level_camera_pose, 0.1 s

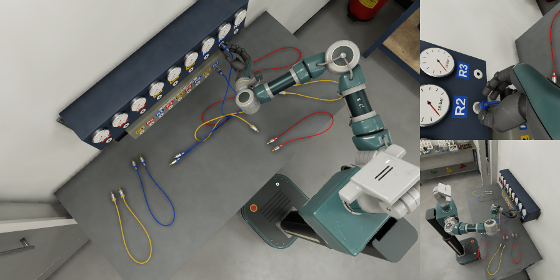R 72 992 570, -68 0 73, 67 41 62, 25, tips 15 27 125, 24 66 125, 6 67 125, -10 41 66, -21 39 59. Base. Camera 1322, 0 97 22, 100 0 0
R518748392432500573567541562025t500500500i500500500m500500500r500500500l500500500 B500500500

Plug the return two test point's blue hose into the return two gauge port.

R521746390m500499500
